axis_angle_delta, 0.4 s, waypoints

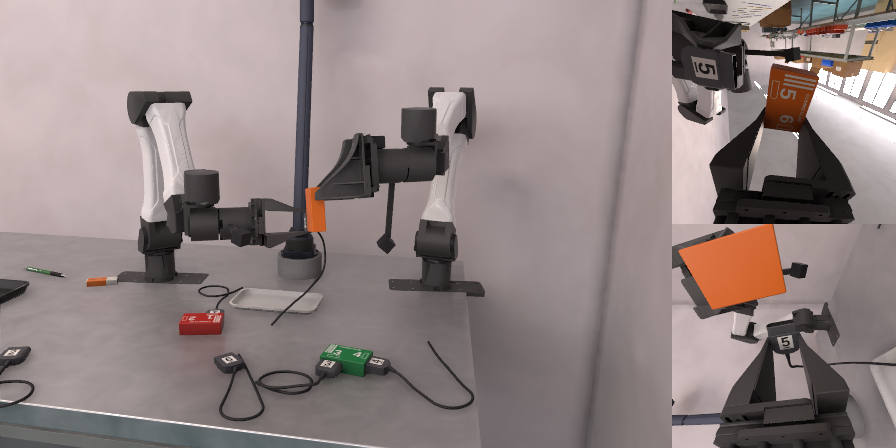R 264 42 184, -28 96 -1, 19 5 -98, 34. L 326 73 241, 30 -96 -2, 93 28 22, 44. Camera 1211 153 411, -97 -6 -24, -6 100 1

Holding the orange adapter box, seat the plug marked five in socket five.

right position: 0.4 0.4 0.3; rotation: 0.41 -0.86 0.31 0.8; gripper: 2.4
left position: 0.0 0.0 0.0; gripper: 3.4
